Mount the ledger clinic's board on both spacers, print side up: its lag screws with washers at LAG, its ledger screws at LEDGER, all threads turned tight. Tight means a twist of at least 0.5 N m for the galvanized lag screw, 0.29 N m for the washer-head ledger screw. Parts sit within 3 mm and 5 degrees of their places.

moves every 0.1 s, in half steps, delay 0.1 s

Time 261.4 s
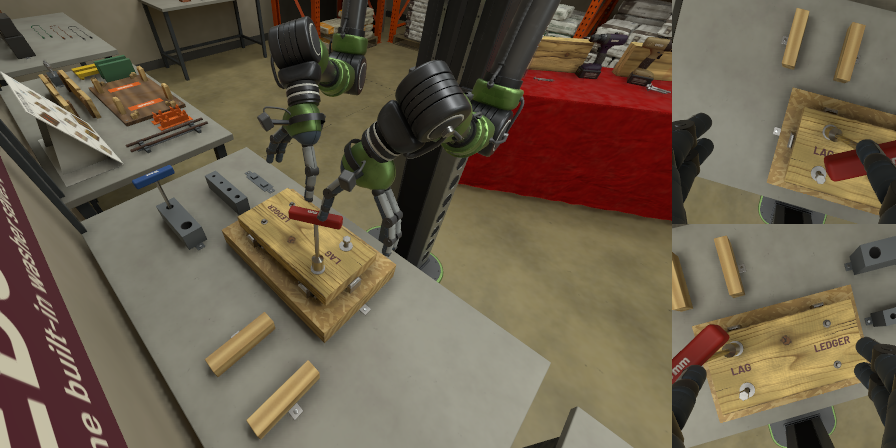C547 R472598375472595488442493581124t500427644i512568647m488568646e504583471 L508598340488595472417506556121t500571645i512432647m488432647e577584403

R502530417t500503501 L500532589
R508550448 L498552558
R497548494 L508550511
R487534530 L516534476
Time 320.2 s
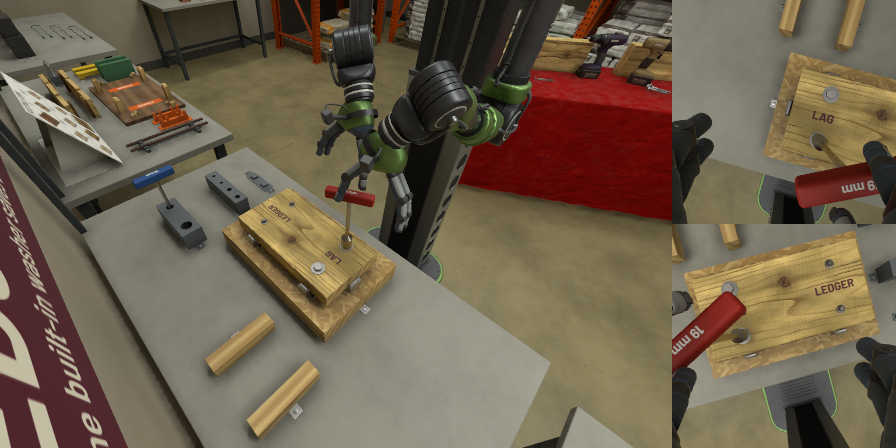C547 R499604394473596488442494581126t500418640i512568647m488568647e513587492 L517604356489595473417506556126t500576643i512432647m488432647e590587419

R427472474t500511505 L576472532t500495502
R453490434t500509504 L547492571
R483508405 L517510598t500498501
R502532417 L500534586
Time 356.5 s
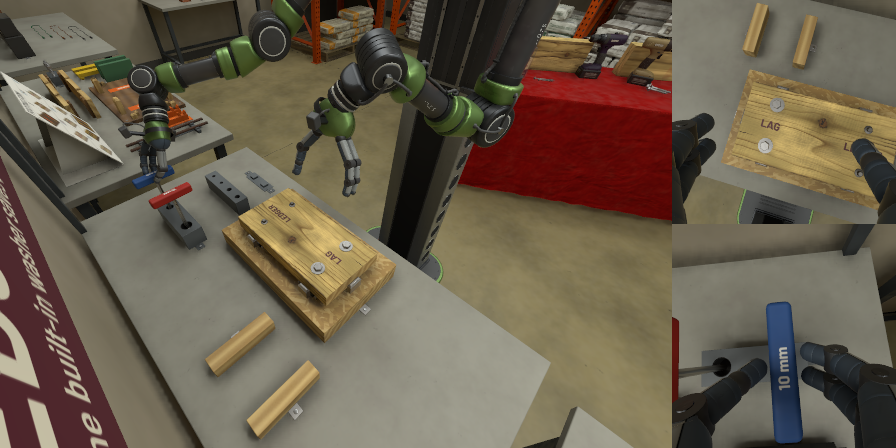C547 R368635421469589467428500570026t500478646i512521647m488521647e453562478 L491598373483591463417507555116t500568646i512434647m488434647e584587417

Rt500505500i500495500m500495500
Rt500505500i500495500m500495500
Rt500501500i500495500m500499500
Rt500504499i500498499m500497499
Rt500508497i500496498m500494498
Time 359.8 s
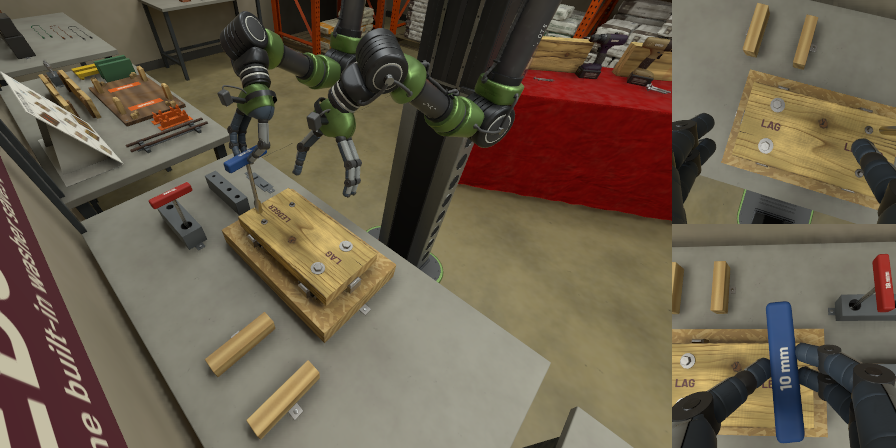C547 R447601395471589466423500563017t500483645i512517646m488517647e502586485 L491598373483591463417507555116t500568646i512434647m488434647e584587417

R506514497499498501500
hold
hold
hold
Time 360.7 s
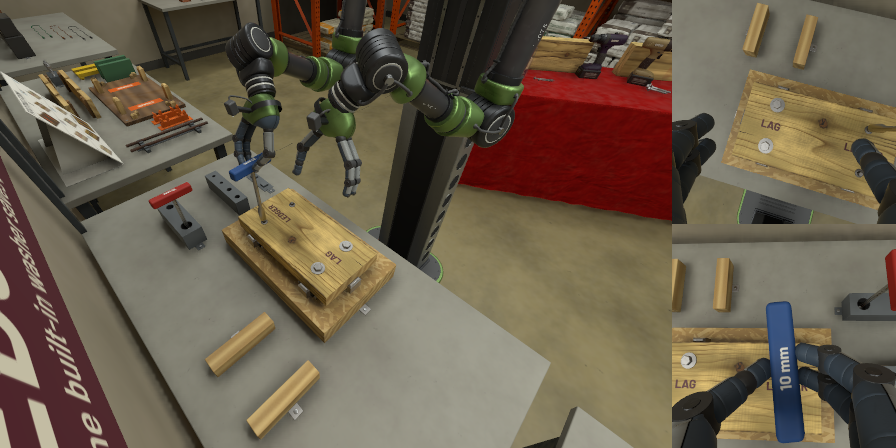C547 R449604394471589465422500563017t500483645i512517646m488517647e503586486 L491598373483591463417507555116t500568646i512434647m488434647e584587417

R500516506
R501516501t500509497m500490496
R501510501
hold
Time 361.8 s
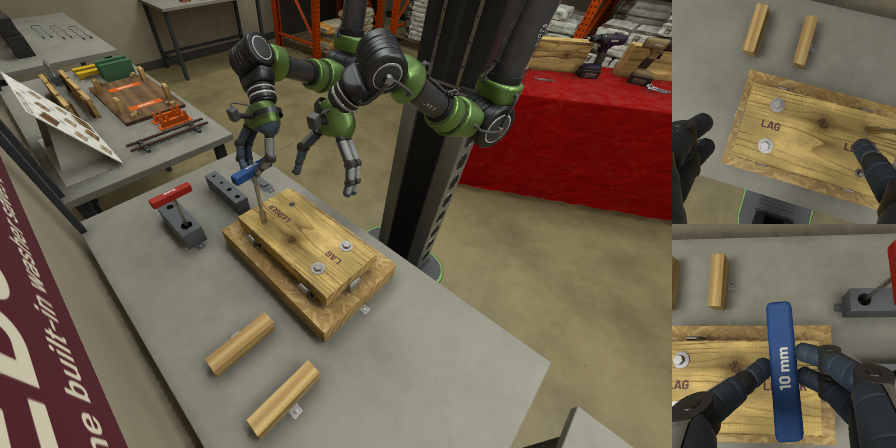C547 R449608395471589465423500563019t500482646i512517647m488517647e505586488 L491598373483591463417507555119t500569646i512432647m488433647e584587417

R501474501t500496499i500504499m500504499 L486498503501500499500
R500456506501502499500t500492500i500508500m500508500 L465500504504500499500
R487448532506512497500t500485500i500515500m500515500 L435502505507500496500
R471450562514522494500t500478500i500522500m500522500 L408502506511500494500
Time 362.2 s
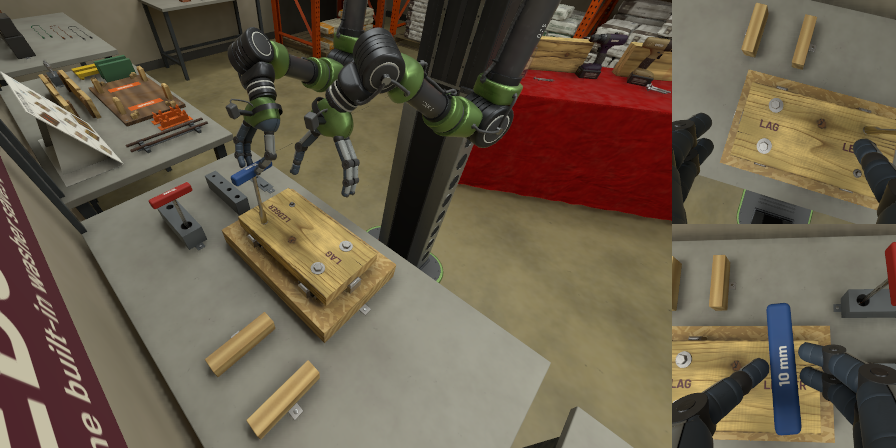C547 R449605395471589465423500563027t500477645i512522646m488522647e504586487 L489598373483591463417507555120t500569646i512432647m488432647e582586416

R455466591520532492500t500474500i500526500m500526500 L387502507513500493500
R448482607523536489500t500472500i500528500m500528500 L380506509513502493500
R451508604523536489500t500473500i500528500m500528500 L398522507510502493500
R461530586518530490500m500519499 L428540506507502496500
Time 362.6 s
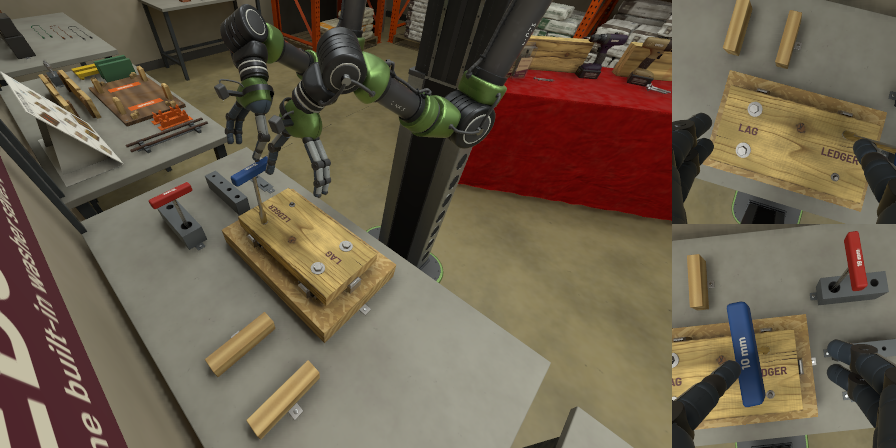C547 R443600406471593476432497573082t500450646i512549647m488549647e502586487 L474599373486594469417506556120t500569646i512432647m488432647e568583411

R478544558513520493500 L462550504
R494548531 L480546503503500500500
R521536510t500499500 L474532505
R545520495m500501500 L457518511
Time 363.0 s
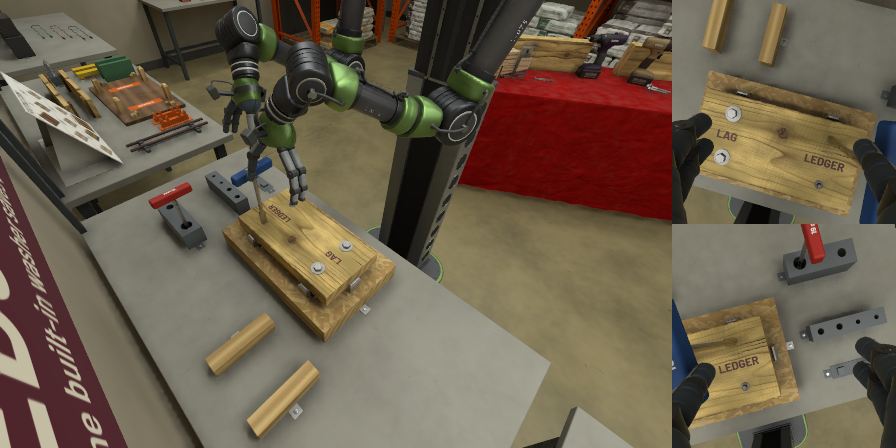C547 R438605418473595488442494581119t500431646i512568647m488567647e503586490 L464605374489595472418507556120t500569646i512432647m488432647e561581409

R560510478 L445506523
R558502465 L442502535
R547500462 L456500538
R534498466 L471498536
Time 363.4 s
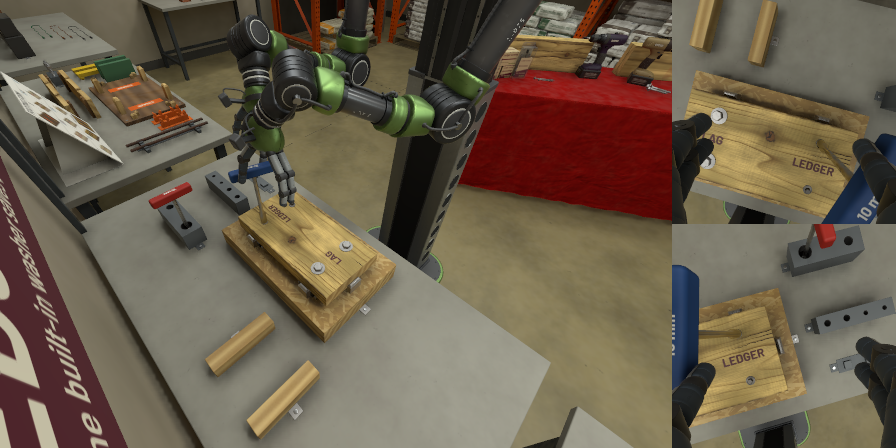C547 R445608415473595488442493581119t500432646i512568647m488568647e507587492 L457608377489595472417507556118t500568646i512432647m488432647e556579409

R521498476t500493498 L486498528t500506498
Rt500488497 Lt500510497
Rt500483495 Lt500514495
Rt500479494 Lt500517494
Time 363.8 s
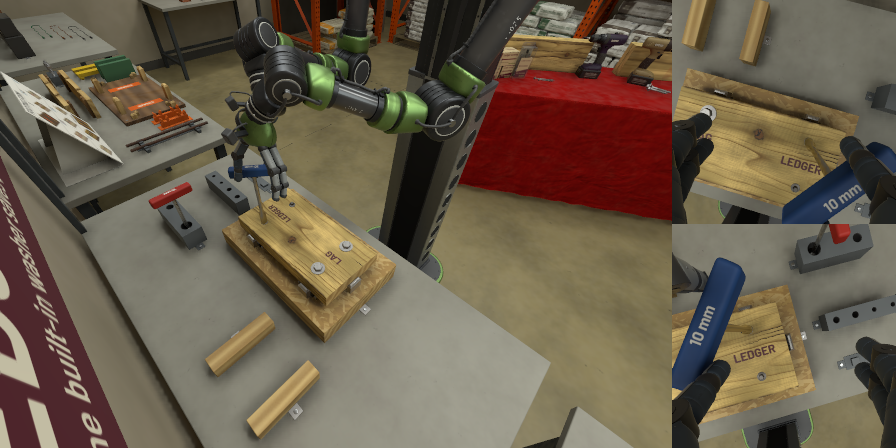C547 R448608412472595489442493581107t500444649i512568647m488568647e507587492 L454607380489595472417506555109t500558649i512432647m488432647e554578410

R504500493t500477493 Lt500520493
Rt500474491 Lt500522493
Rt500472490 Lt500523492
Rt500471489 Lt500524492
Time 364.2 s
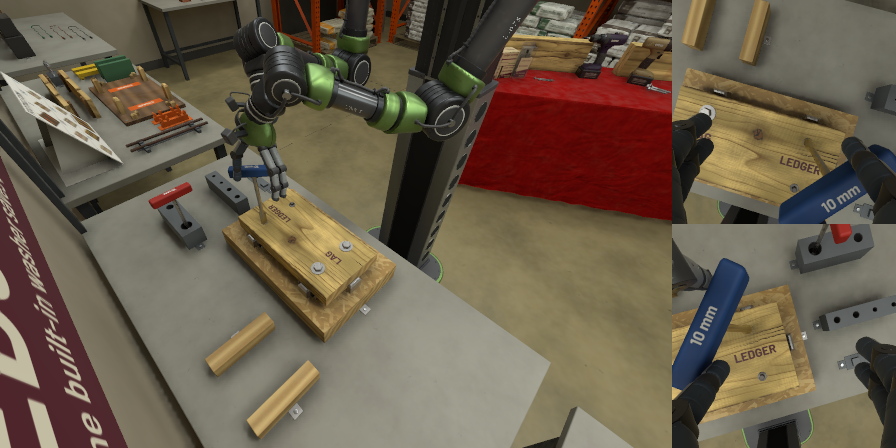C547 R448608412473595489442493581108t500443649i512568647m488568647e507587491 L453607380489595472417506555111t500560647i512432647m488432647e554578410

Rt500471489 Lt500524491
Rt500471488 Lt500523491
Rt500470488 L500500514t500522491
R503496494t500489495i500496500m500495500 L503500511t500522490
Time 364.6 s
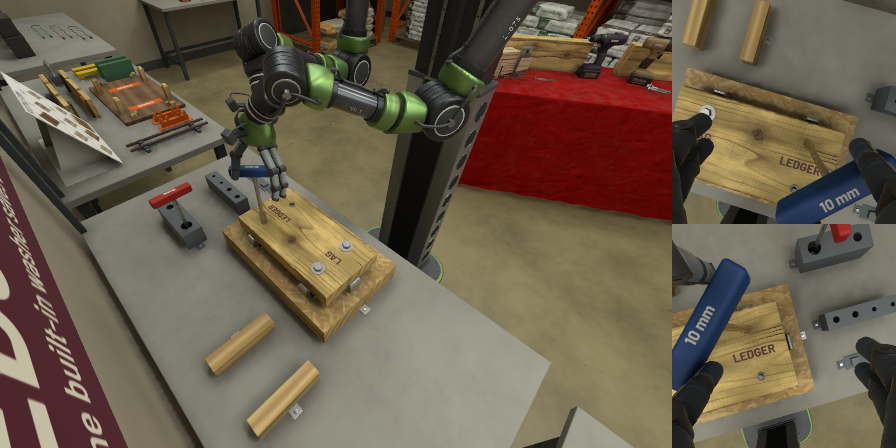C547 R448608412473596489442492581114t500438647i512568647m488568647e507587492 L453607380489595472416506554117t500566646i512432647m488432647e554578409

R493494507t500505498i500489500m500488500 L513498496t500522490
R481488524t500507499i500489500m500488500 L529490478
R461468541t500509499i500489500m500489500 L547460462
R453450546499504501500t500511500i500489500m500488500 L567436460t500507496
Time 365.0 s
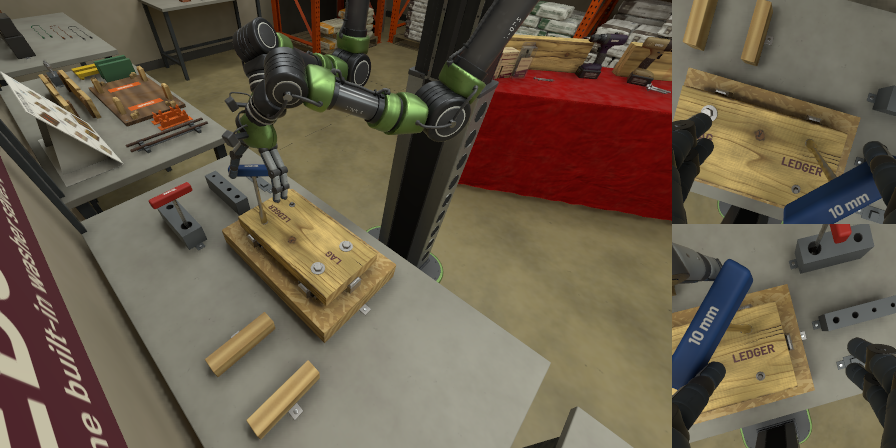C547 R448608413473596489442493581101t500441646i512559647m488558647e507587492 L455608378489595472416506555126t500580641i512432647m488432647e555579409

R463440522496512504500t500511500i500489500m500488500 L594436481496502501500t500498501
R483444489493522504500t500512500i500489500m500488500 L617452511494502503500t500486507
R508460453490532507500t500512500i500489500m500488500 L634474537491500506500t500484508
R525476431489538511500t500512500i500489500m500488500 L642486551491500506500t500486506
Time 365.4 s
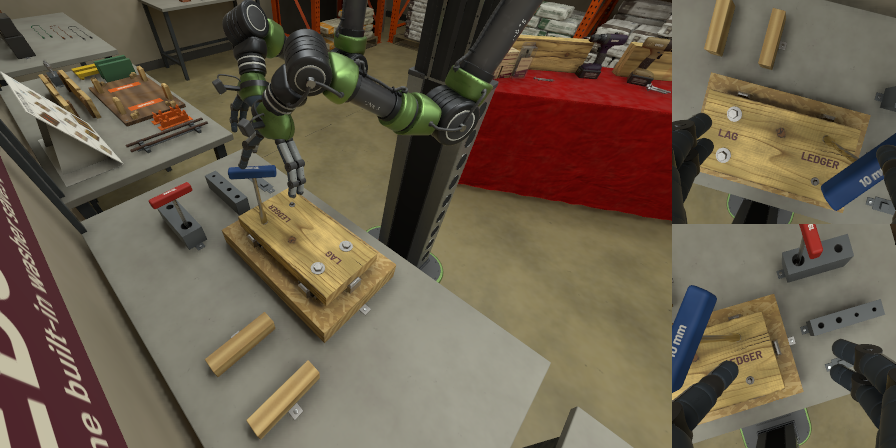C547 R441600417471595488446494584075t500454646i512547647m488545647e505586490 L466599375488595471417506556126t500583639i512432647m488432647e561581409

R533488420487542513500t500505500i500489500m500495500 L646494558491500506500
R535494416489544514500t500505500i500495500m500495500 L645498560491500506500
R535496418489542514500t500501500i500500499m500499500 L639500559491500506500
R532498424490538513500t500510498i500494499m500492499 L630500555493500504500
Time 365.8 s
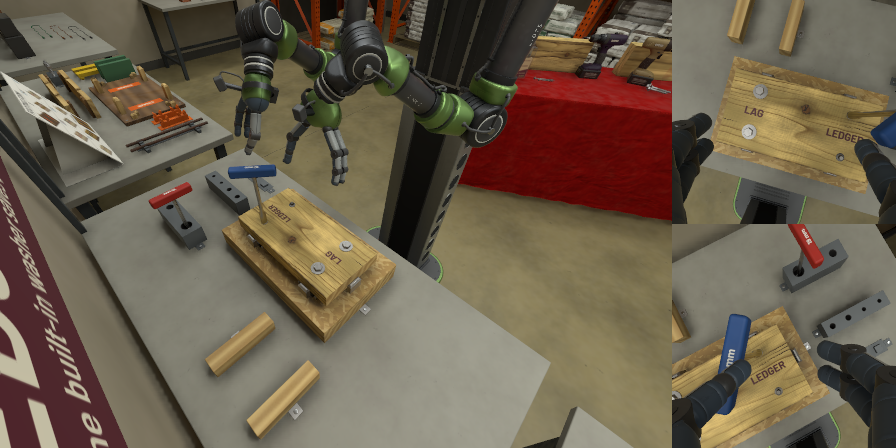C547 R445597406464593490465496594055t500463646i512535647m488536647e505586488 L488597383484593467417506556121t500570645i512432647m488432647e582587417

R526498438491530511500t500501500i500499500m500499500 L606498545494500503500
R519498454494522508500t500510498i500491499m500492499 L580498533494500503500
R512498472494514506500t500497500i500500501m500501500 L548498520
Rt500497500i500501500 L525500512
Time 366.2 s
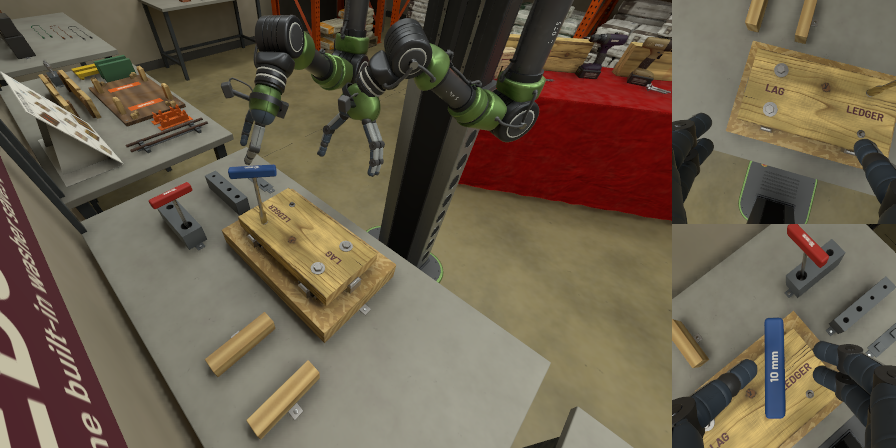C547 R449597395457590493483499598046t500469645i512532646m488531646e506586484 L505597390482591464417506556120t500569645i512432647m488432647e602587424

R503498497
hold
hold
hold
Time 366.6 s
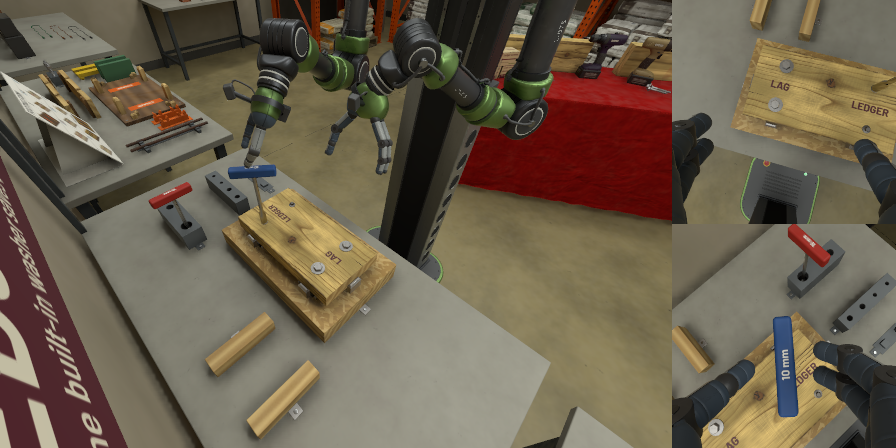C547 R449597394455589493486500599049t500466645i512533646m488532646e506586484 L508598391481591463417506556120t500569645i512432647m488432647e606586425

hold
hold
L500498503
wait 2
L500500503
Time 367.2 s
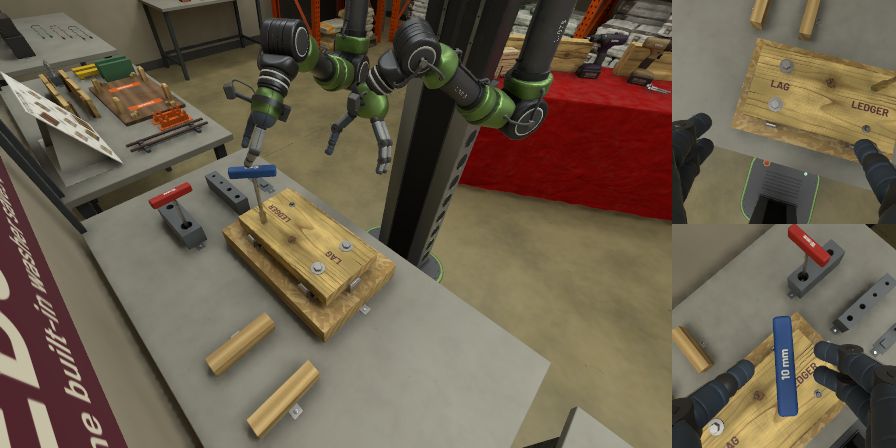C547 R449597394455589493486500599050t500466645i512533646m488532646e506586484 L508597391481591463417506556120t500569645i512432647m488432647e606586425

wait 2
R501502501i500499500
R501514501t500504500i500495500m500496500
R501530501501502501500
R501544501t500504500i500495500m500496500
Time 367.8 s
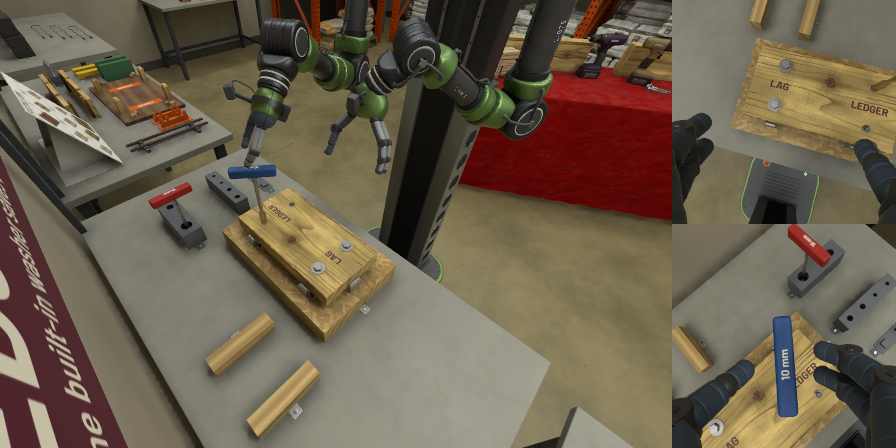C547 R449598394455589493486500599048t500467645i512532646m488532646e506586484 L508598391481591463417506556120t500569645i512432647m488432647e606586425

R503552500t500504500i500495500m500496500
R501550499500502500500t500501500i500499500m500499500
R501542501t500511497i500492498m500492498
R501528501t500502500i500498500m500498500
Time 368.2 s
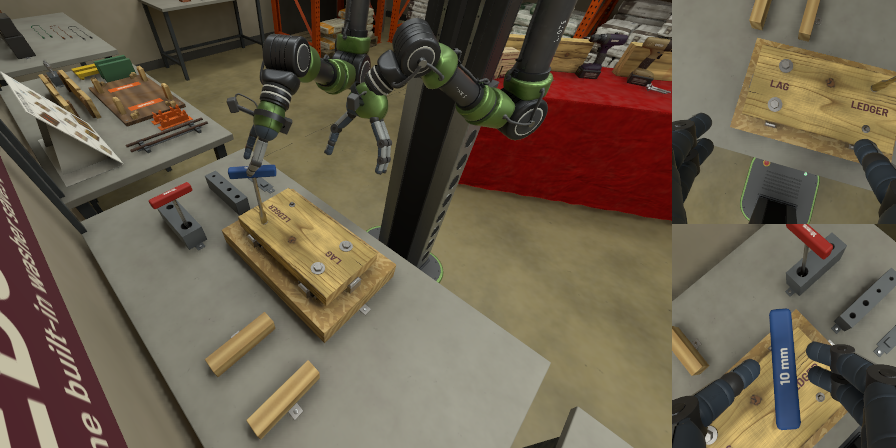C547 R449605393455589494487499599039t500471645i512527646m488527646e507586486 L508598391481591463417506556120t500569645i512432647m488432647e606586425

Rt500512497i500490498m500491498
Rt500498502i500501501m500502501
Rt500497502i500502501m500502501
Rt500494502
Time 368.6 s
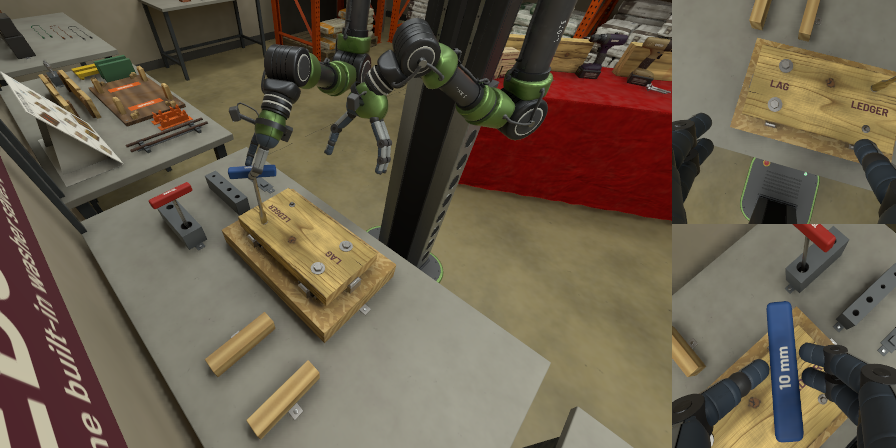C547 R449608393455589495487500599024t500480643i512520645m488521645e508586487 L508598391481591463417506556120t500569645i512432647m488432647e606586425

hold
Rt500504500i500496500m500497500
Rt500505500i500495500m500496500
Rt500505500i500495500m500495500
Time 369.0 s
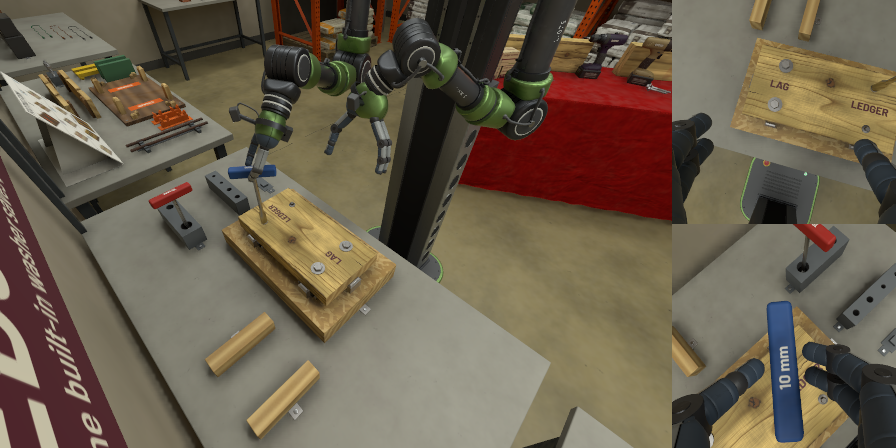C547 R449608393455589495487500599030t500476646i512523647m488524646e508586487 L508598391481591463417506556120t500569645i512432647m488432647e606586425

Rt500505500i500495500m500496500
Rt500505500i500495500m500496500
Rt500505500i500495500m500496500
Rt500500499i500499500m500496500
